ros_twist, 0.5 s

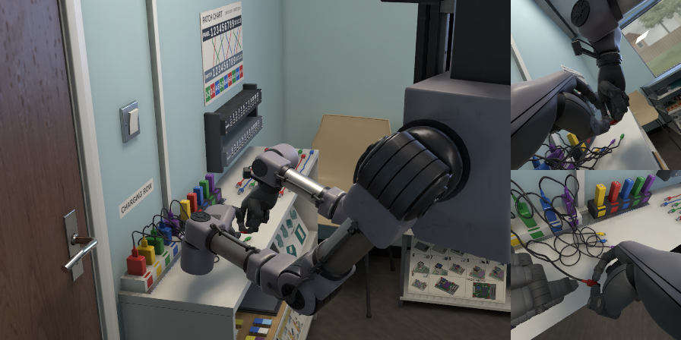R 636 -134 81, -14 45 -88, 84 -42 -35, 1, tips 16 35 108, 22 56 109, 5 45 64, -12 42 58, -28 39 52. L 631 -83 124, 29 -75 -59, -28 52 -80, 7, tips 21 -28 124, 22 -66 125, 5 -34 76, -11 -33 67, -26 -33 61. Base. Camera -320 974 785, 60 -72 -34, -77 -63 -3

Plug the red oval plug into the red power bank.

right_twist: {linear: {x: -0.001, y: -0.005, z: 0.012}, angular: {x: 0.09, y: -0.06, z: 0.04}}
right_gripper: {position: 0.001}
right_thumb: {thumb_x: 0.000, thumb_y: 0.000, thumb_z: 0.000}
right_index: {index_x: 0.000, index_y: 0.000, index_z: 0.000}
right_middle: {middle_x: 0.000, middle_y: 0.000, middle_z: 0.000}
right_ring: {ring_x: 0.000, ring_y: 0.000, ring_z: 0.000}
right_little: {little_x: 0.000, little_y: 0.000, little_z: 0.000}
left_twist: {linear: {x: 0.009, y: -0.036, z: -0.018}, angular: {x: -0.05, y: -0.04, z: -0.02}}
left_gripper: {position: 0.007}
left_thumb: {thumb_x: 0.000, thumb_y: 0.000, thumb_z: 0.000}
left_index: {index_x: 0.000, index_y: 0.000, index_z: 0.000}
left_middle: {middle_x: 0.000, middle_y: 0.000, middle_z: 0.000}
left_ring: {ring_x: 0.000, ring_y: 0.000, ring_z: 0.000}
left_little: {little_x: 0.000, little_y: 0.000, little_z: 0.000}
cmd_vel: {linear: {x: 0.000, y: 0.000}, angular: {z: 0.000}}
